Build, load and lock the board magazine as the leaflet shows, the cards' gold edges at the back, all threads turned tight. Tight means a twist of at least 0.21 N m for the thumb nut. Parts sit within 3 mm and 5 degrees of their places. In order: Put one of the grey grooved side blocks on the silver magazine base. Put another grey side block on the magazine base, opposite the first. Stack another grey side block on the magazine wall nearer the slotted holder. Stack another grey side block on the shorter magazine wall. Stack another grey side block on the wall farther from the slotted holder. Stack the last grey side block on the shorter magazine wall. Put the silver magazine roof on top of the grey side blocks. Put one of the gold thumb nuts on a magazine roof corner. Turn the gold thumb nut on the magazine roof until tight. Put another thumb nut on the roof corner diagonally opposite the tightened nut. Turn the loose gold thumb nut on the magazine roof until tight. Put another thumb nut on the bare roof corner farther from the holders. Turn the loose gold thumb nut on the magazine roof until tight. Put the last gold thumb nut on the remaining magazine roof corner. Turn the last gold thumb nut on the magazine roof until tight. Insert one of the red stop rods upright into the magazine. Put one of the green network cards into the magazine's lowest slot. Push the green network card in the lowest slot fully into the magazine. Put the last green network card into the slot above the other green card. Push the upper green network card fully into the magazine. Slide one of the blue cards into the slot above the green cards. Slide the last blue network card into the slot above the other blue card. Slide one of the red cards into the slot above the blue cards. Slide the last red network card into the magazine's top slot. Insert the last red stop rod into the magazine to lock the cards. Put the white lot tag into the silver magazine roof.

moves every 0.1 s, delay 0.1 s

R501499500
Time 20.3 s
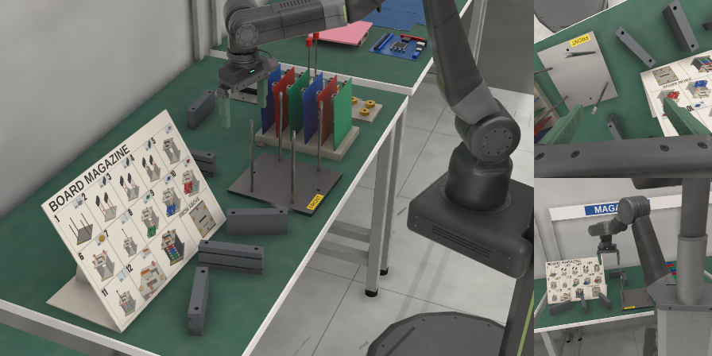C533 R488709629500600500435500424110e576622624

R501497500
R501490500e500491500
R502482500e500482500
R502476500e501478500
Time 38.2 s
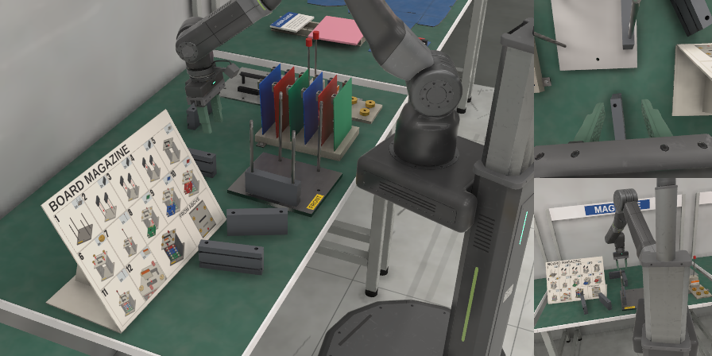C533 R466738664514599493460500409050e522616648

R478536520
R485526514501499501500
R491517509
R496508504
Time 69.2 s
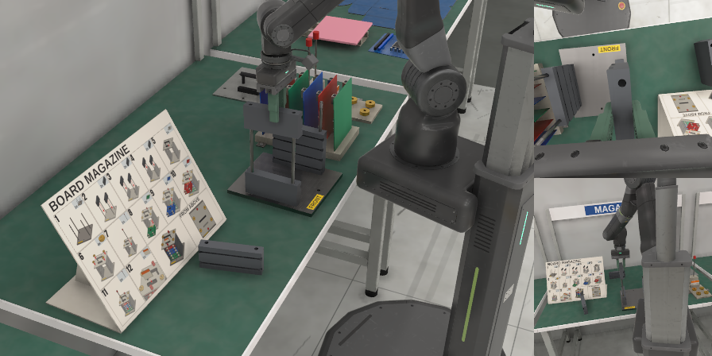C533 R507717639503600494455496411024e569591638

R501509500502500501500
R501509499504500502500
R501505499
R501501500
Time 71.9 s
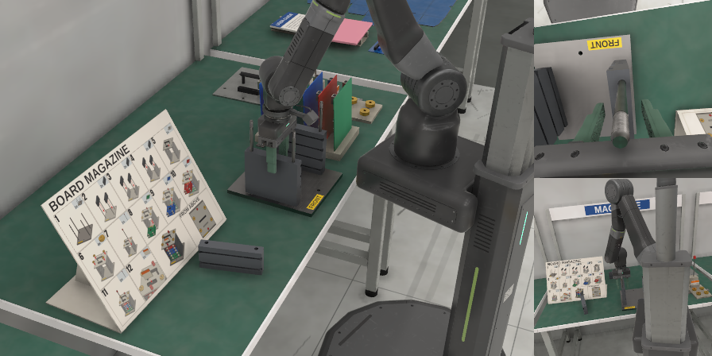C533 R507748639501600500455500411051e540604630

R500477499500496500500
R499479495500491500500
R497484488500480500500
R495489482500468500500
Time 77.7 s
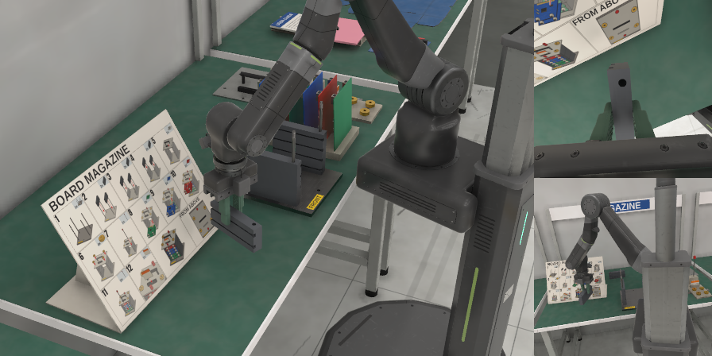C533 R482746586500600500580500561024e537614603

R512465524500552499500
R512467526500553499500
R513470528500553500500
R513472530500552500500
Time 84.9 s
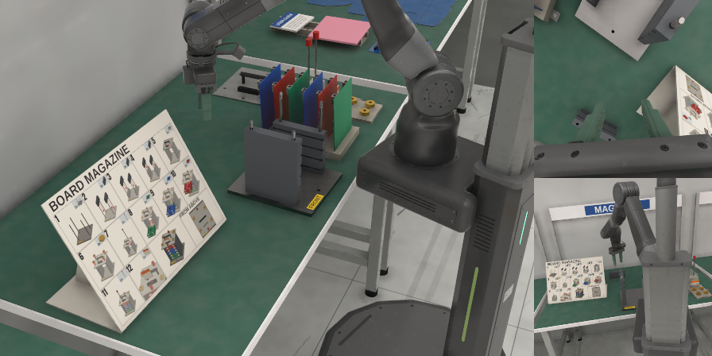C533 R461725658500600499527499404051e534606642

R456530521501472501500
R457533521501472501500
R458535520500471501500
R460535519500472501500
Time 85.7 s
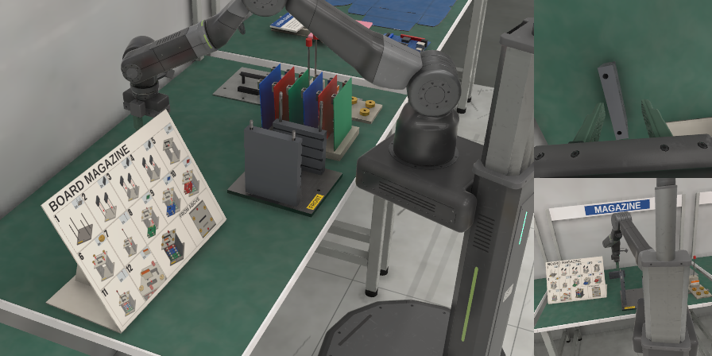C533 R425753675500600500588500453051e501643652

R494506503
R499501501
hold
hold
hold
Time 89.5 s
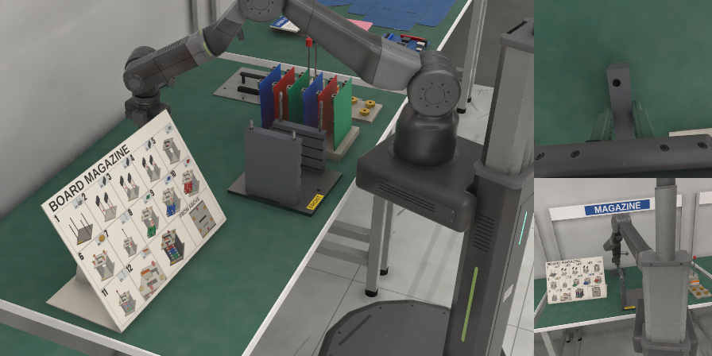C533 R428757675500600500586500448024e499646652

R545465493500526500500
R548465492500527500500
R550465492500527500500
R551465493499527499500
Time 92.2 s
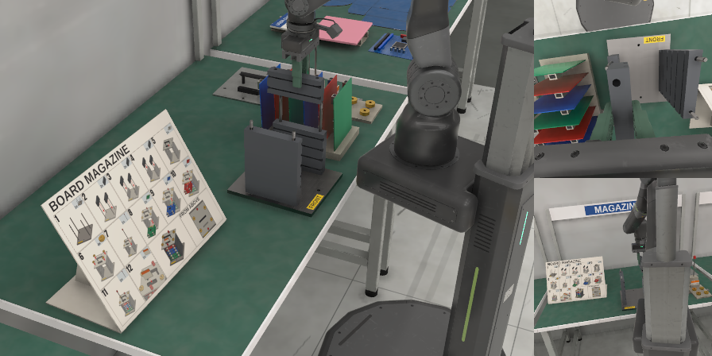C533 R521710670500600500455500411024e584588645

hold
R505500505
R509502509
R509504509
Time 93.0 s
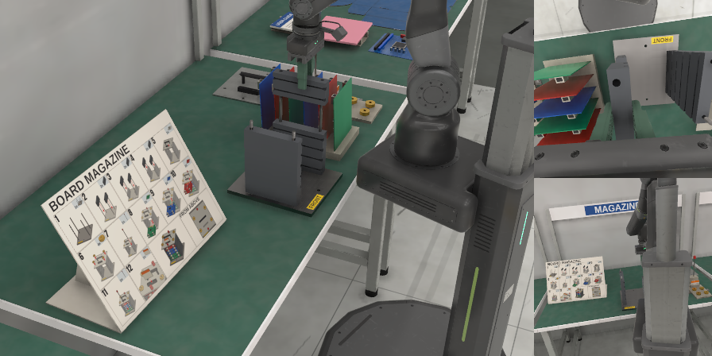C533 R524713673500600500455500411024e583588646

hold
R501500500
hold
hold
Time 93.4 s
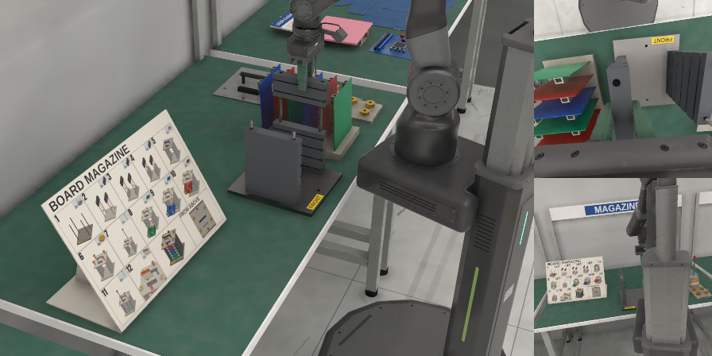C533 R524714673500600501455500411024e582588646

R500499500
hold
R501502498503500501500
R502505497505500502500
R501506498504500502500
R501507499
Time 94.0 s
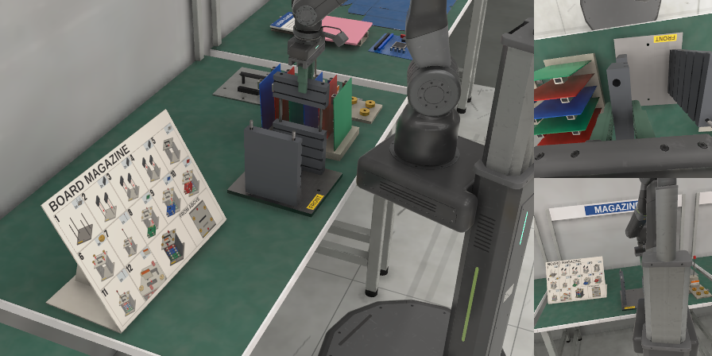C533 R524715673499600505455504411024e583588645

R501508499
R501508499
R500509500497500499500
R500509501495500499500
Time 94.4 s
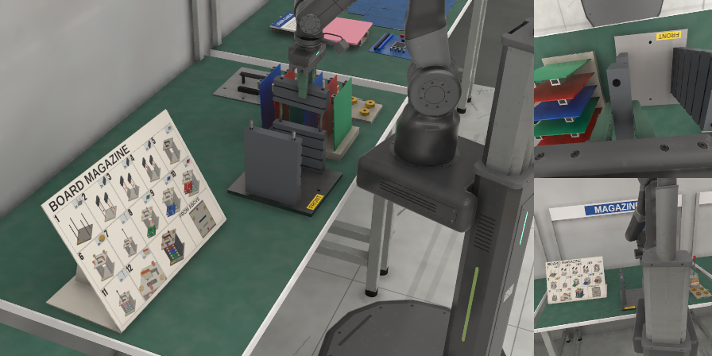C533 R524718673498600507455505411024e580589645

R500506501
hold
hold
hold
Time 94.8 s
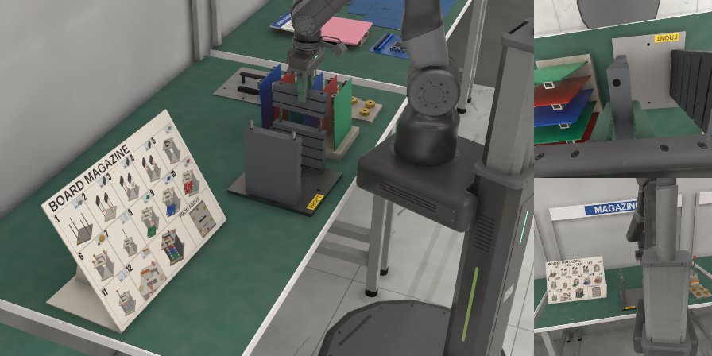C533 R524721673499600502455501411024e576589647

R500507500499500499500
R500514501498500499500
R500518501
R501519500
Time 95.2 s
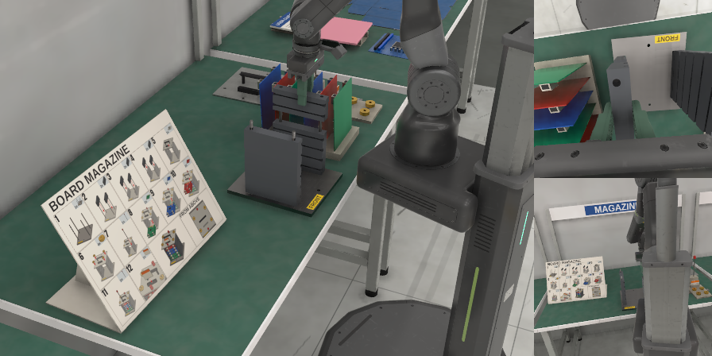C533 R524724673500600501455500411024e571590648

R501515500
R500509500
R500506500
R501506500500500500527
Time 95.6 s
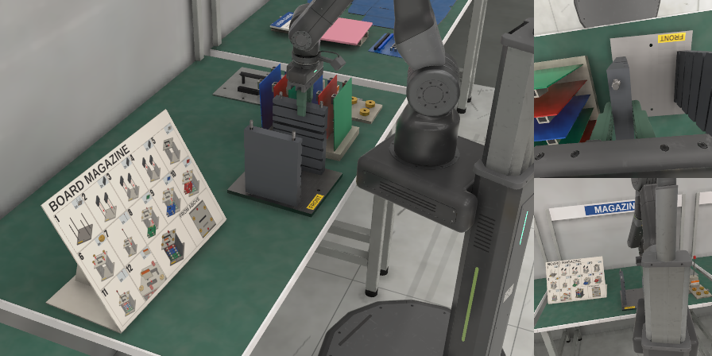C533 R524731673500600500455500411024e564592649

hold
hold
hold
hold
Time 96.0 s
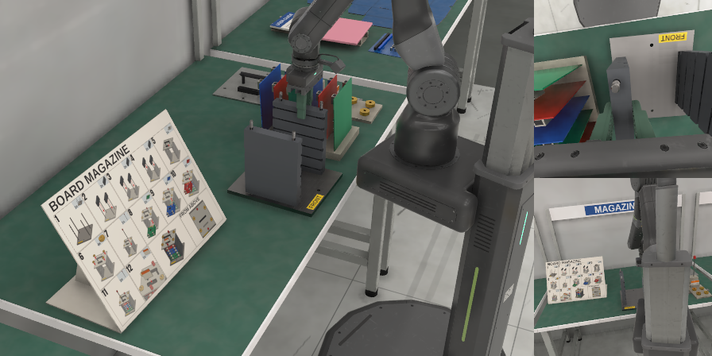C533 R524733673500600500455500411024e562593650

hold
R500500500
hold
hold
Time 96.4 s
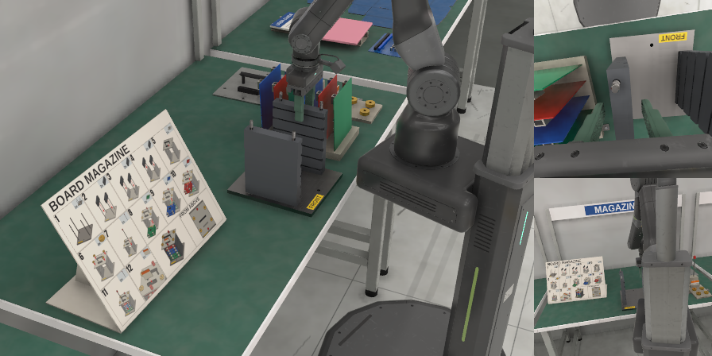C533 R524733673500600500455500411051e562593650

hold
R501490500
R501479501500500500490
R500471506
R497468513
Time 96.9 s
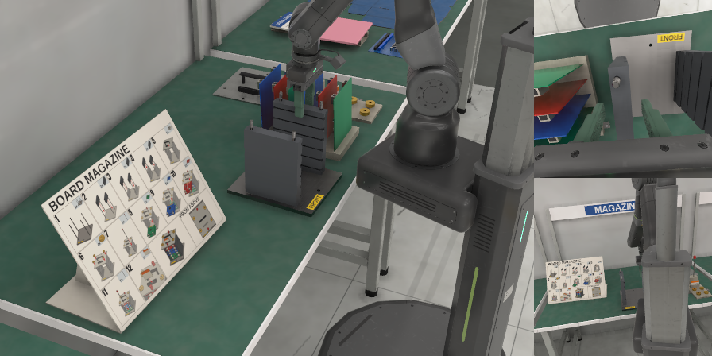C533 R524729673500600500455500411051e567591649

R493471528500499500500
R490477542
R487484553
R485490558
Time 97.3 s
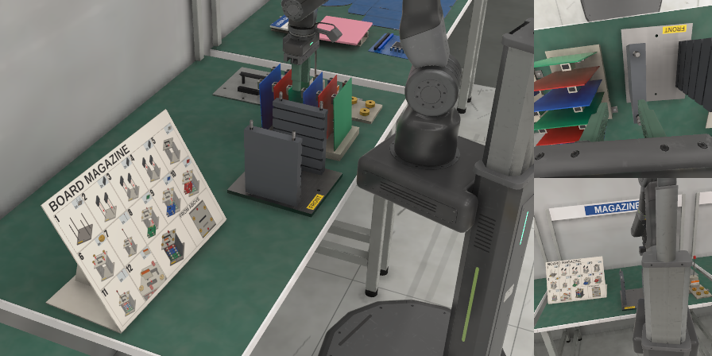C533 R521716685499600500456500410041e574590650

R484495560
R484499561500499500500
R485505561
R486509561501499500500
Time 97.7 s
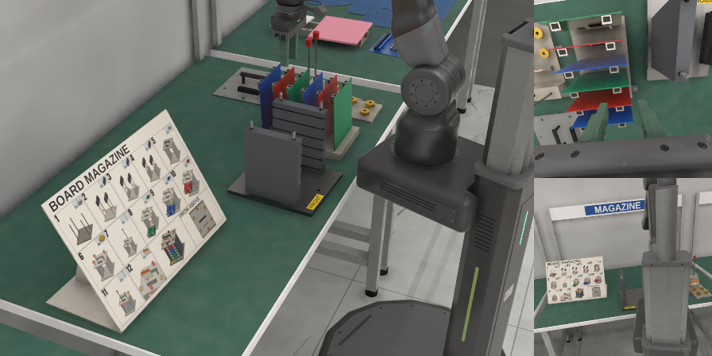C533 R514713711500600499456499410041e564594662

R486513560
R486517559
R487521557501499500500
R488524556
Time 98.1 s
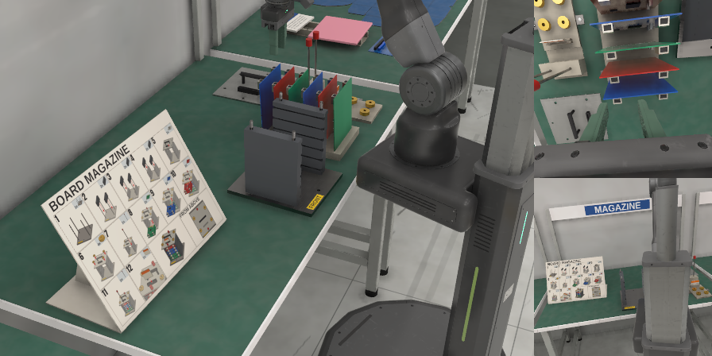C533 R508719738500600499457499410041e552603680

R488527554
R489529553
R489531552
R489533550501499500500
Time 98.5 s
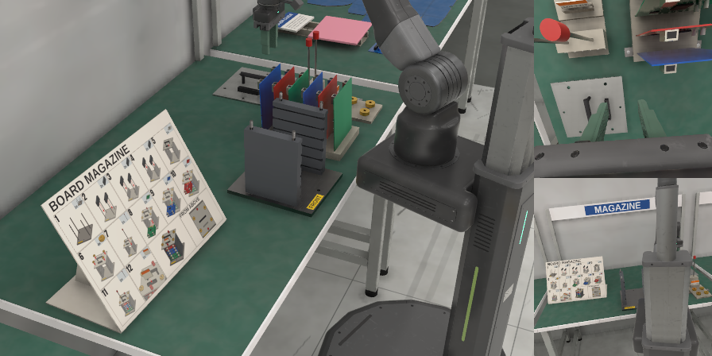C533 R502730763500600500458500409041e542619698

R489536547
R490538544
R492539537
R493538528
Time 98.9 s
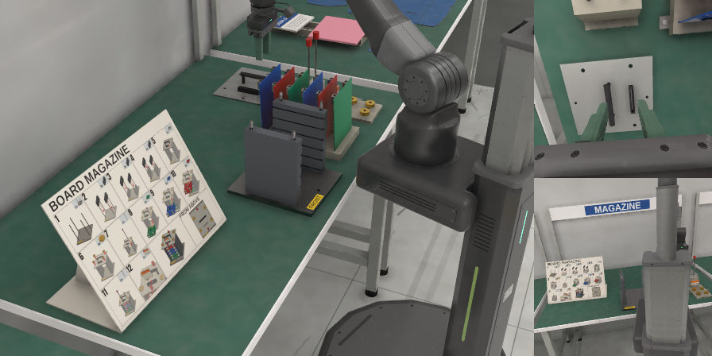C533 R498745784500600500459500409041e536639714

R495531516
R498522507
R499510502
hold
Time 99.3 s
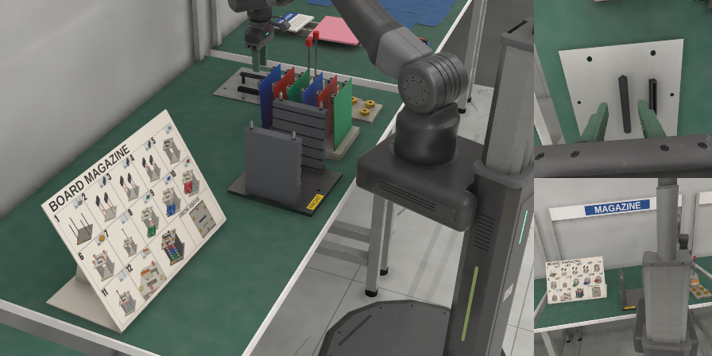C533 R496759793500600500459500409041e533654721

R500500498
hold
hold
hold
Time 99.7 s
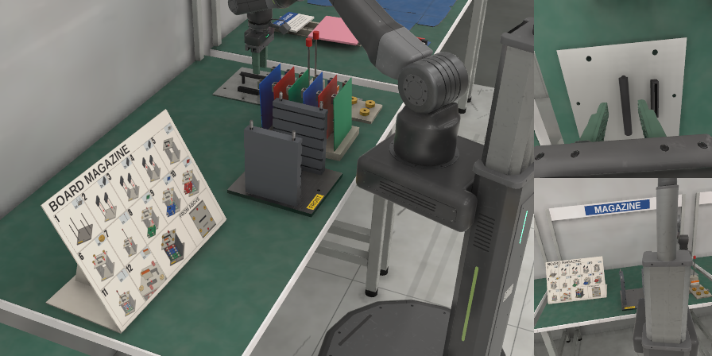C533 R496760793500600500459500409041e532655721

hold
hold
R500498498
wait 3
R501505498
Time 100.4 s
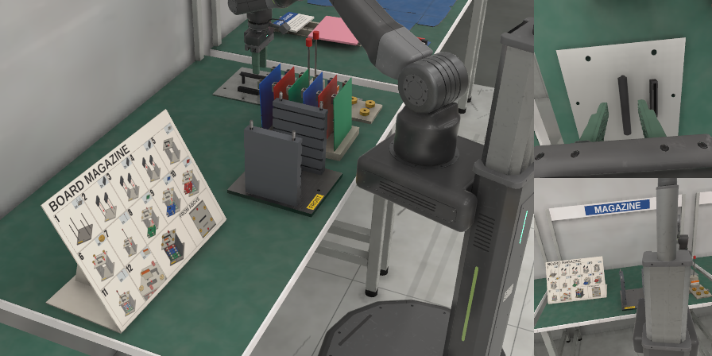C533 R496760793500600500459500409041e532654721

R501511496
R501517497
R501519499
R500516499
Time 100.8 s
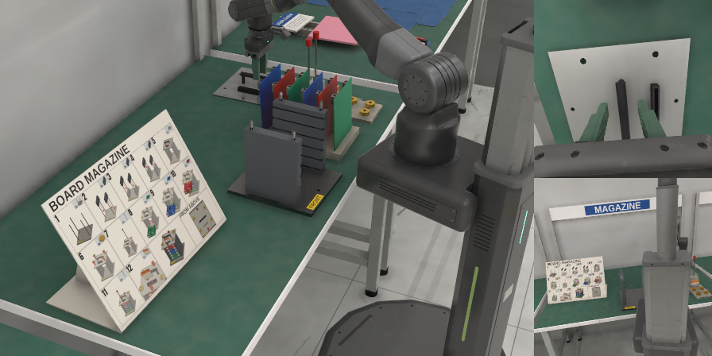C533 R496766792500600500459500409041e532657722

R500511499
R500506499
hold
R501499499
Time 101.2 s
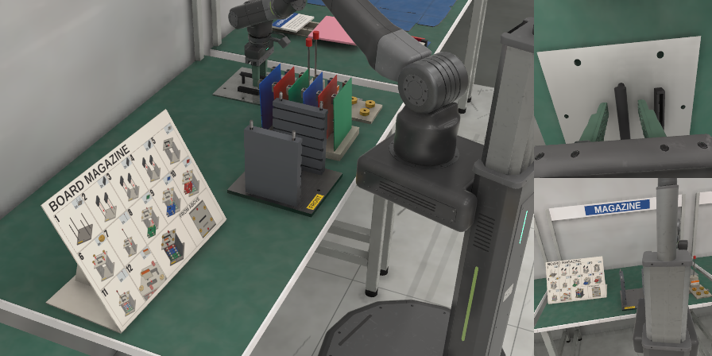C533 R496771792500600500459500409041e531660723

R501499499500499500460
hold
hold
hold
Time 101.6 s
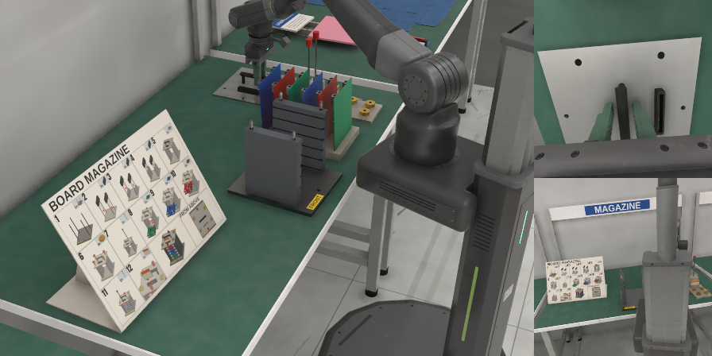C533 R496770792500600500460500409015e531661723

hold
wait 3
R500489499
R500476499
R500459498500499501500
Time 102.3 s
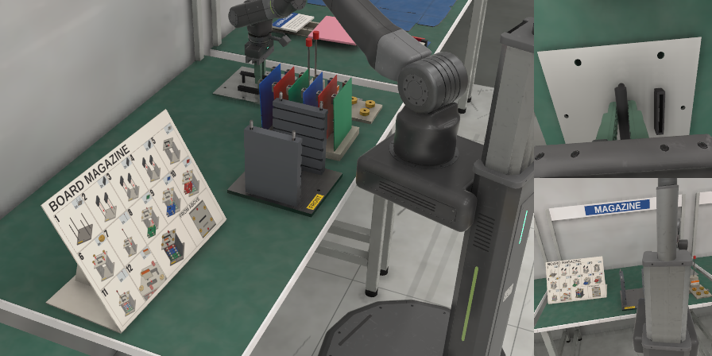C533 R496768792500600500460500409013e531660723

R501448496500498501500
R501442493501495501500
R501442489501491500500
R501443483500487500500
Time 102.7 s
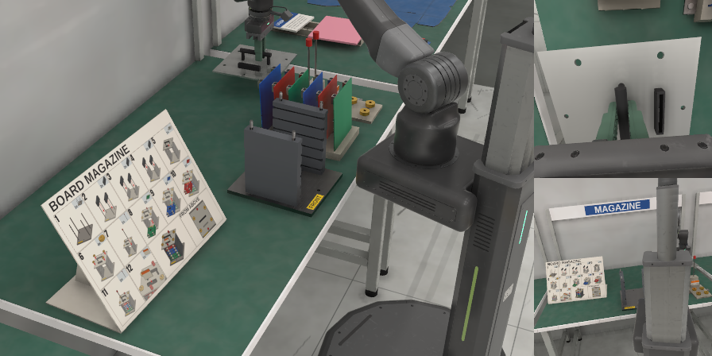C533 R496746790500600500465500406013e534646718

R501446478500483500500
R502452470500476500500
R503459462500470500500
R503467455500465501500
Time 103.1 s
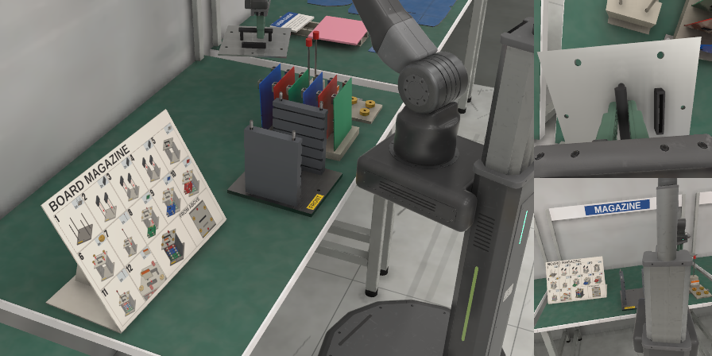C533 R497725779500600500497500400013e539629708

R502475450500463501500
R502481446500465500500
R501484445500469500500
R500486444500473500500
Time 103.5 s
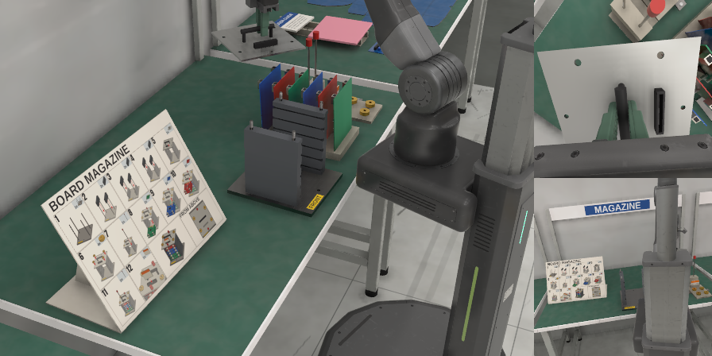C533 R498715757500600500549501413013e545614692

R500488443500477500500
R499490443500482500500
R498491443499485500500
R498493443499488500500
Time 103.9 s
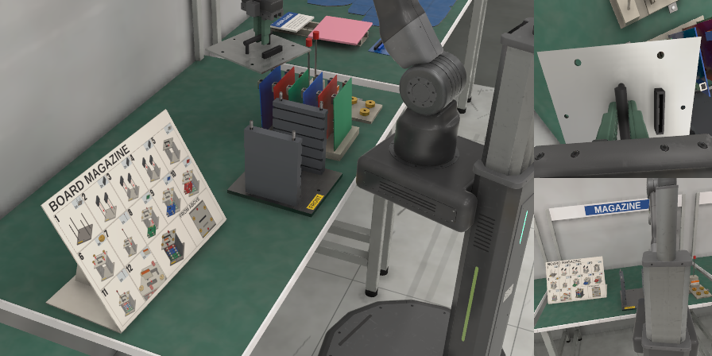C533 R498711732500600501575501434013e550603676

R498494443499491501500
R497494443499493500500
R497495443500494500500
R497496443500494500500
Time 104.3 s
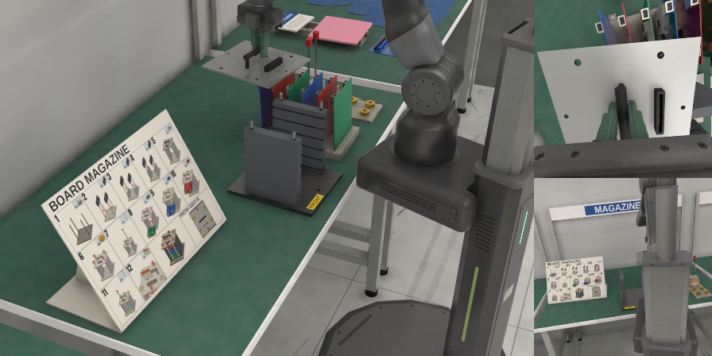C533 R496710707500600501584501445013e556597663

R498496443499495500500
R498496446499495500500
R498496451499495501500
R500498462499497501500
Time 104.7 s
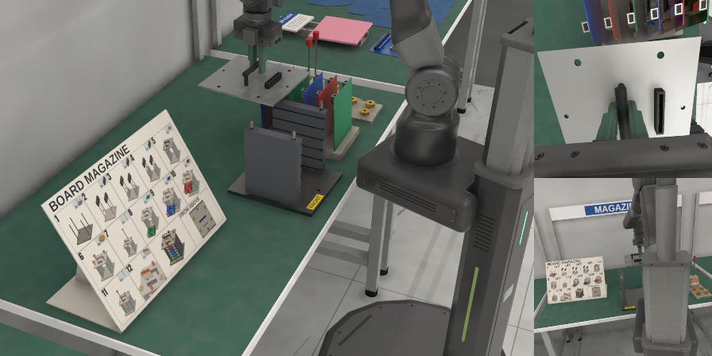C533 R495709683500600501588501453013e561593652

R501499475499498500500
R500498488
hold
hold
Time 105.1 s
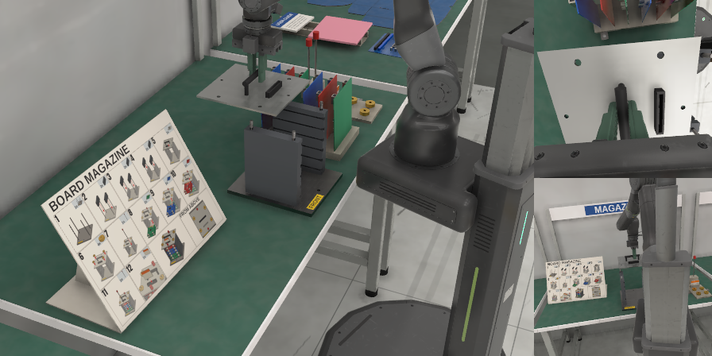C533 R495709673500600500590500456013e563592648

hold
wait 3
R502498501
hold
hold
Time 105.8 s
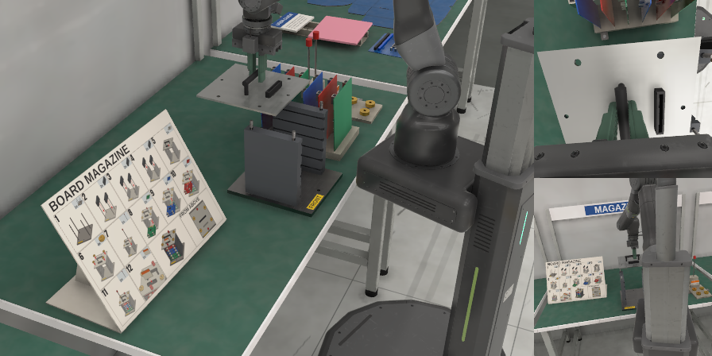C533 R495709674500600500589500455013e563593648

hold
R509500494
R518503488
R527505483
R532506479
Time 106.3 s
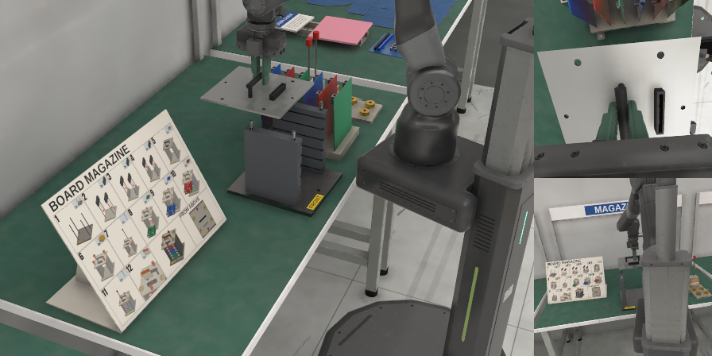C533 R499710671499600500589500455013e566592647

R533506479
R530506481
R520507487
R511507493
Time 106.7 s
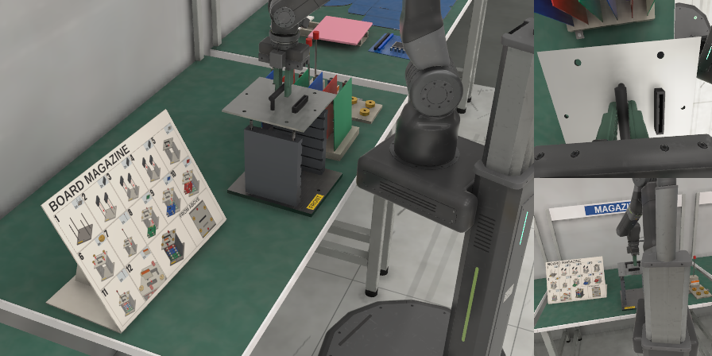C533 R512714662499600500589501455013e575589644

R504507498
R501506500
R501503500
hold
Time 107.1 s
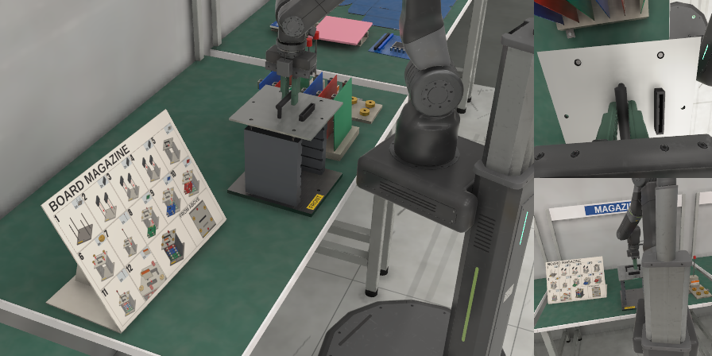C533 R515718661500600500589500455013e574590644

hold
R501501500
R500505501
R500506502
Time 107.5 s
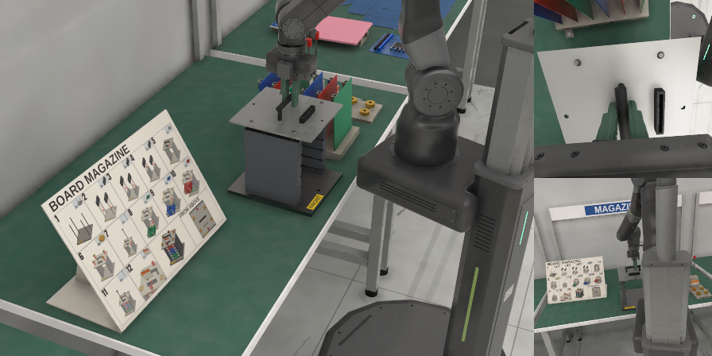C533 R515719661499600500589501455013e573590644

R500505502
R501502500
R501501499
R502502497
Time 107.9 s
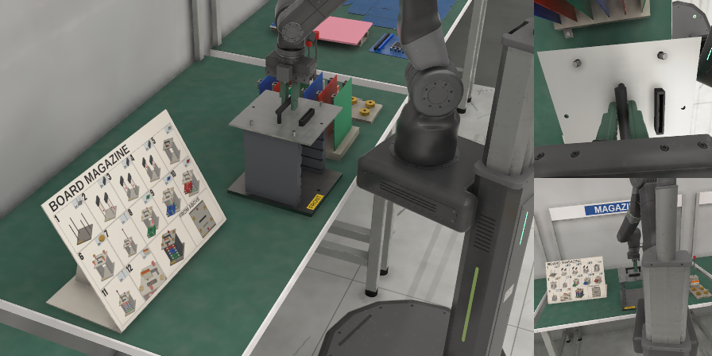C533 R515721661500600500589500455013e570590644

hold
R501502499
R501501501
hold
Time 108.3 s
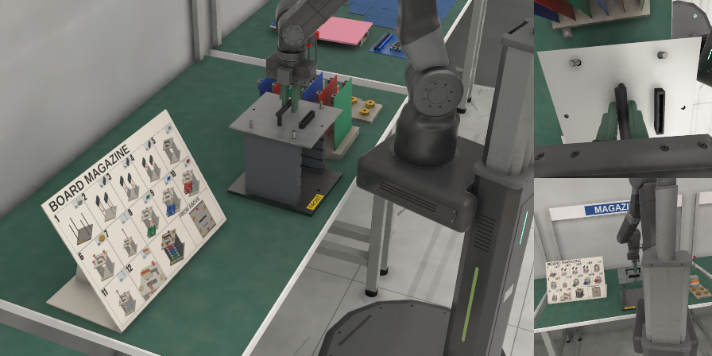C533 R515723660499600500589500455013e569591644

hold
hold
R500501501500500500527
hold
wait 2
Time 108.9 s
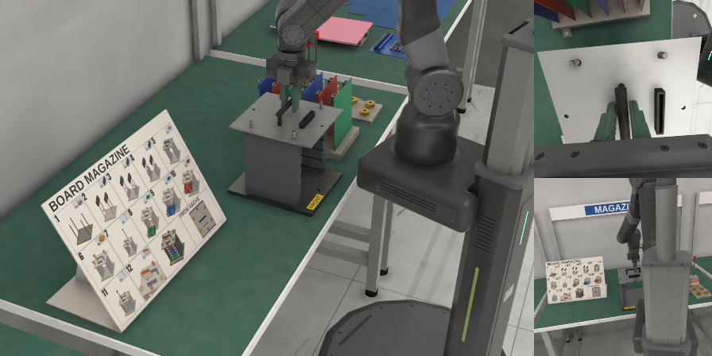C533 R515723661499600500589500455028e569591644

R501500500
hold
hold
hold
R501491500
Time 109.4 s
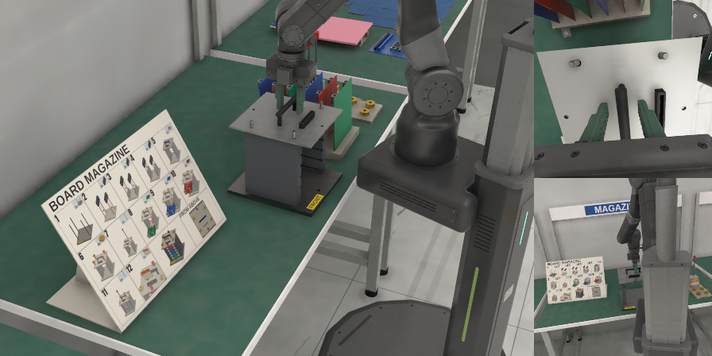C533 R515723661499600500589500455040e569591644

R501480500
R501470500
R501466501
R501470501
